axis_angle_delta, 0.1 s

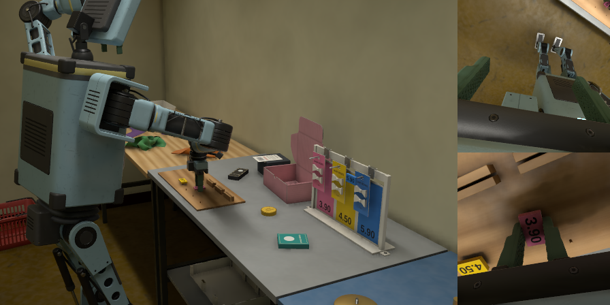R 443 -76 25, 0 0 -100, -40 -92 0, 25. L 270 247 557, 0 0 -100, 0 -100 0, 110. Base. Camera -748 -1607 747, 63 72 -28, 75 -66 0

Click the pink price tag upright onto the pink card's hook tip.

right position: 0.6 -2.7 3.3; rotation: -0.25 -0.64 0.72 8.0; gripper: 0.0
left position: 0.0 0.0 0.0
base: 0.0 0.0 0.0
